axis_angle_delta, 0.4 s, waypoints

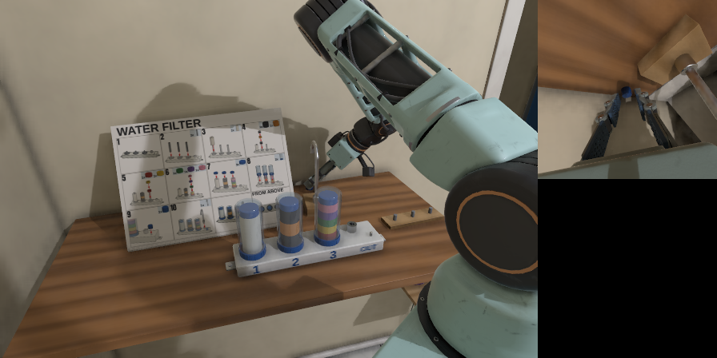R 567 -336 897, 63 12 -76, -19 98 0, 33. Base. Camera 0 336 1367, 67 -58 -47, -68 -74 -5

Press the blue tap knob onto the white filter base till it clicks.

position: 0.6 0.1 -1.1; rotation: -0.56 -0.37 -0.74 0.2
base: 0.0 0.0 0.0
